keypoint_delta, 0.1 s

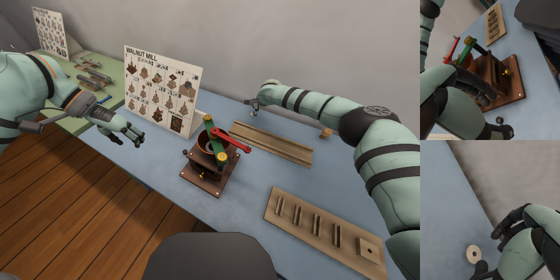R 225 486 550, 1 100 0, 13 0 99, 20, tips 13 17 90, 14 62 91, 5 36 62. L -225 314 226, 0 100 0, -100 0 9, 37, tips 13 -14 104, 18 -64 105, 4 -64 105. Base. Head 0 43. Camera 515, 0 80 60, 100 0 0

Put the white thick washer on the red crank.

R502501501498500499499499508t500500500i500501500m500500499 L500500500504500499495500500t500501500i500500500m500500500 B500500500
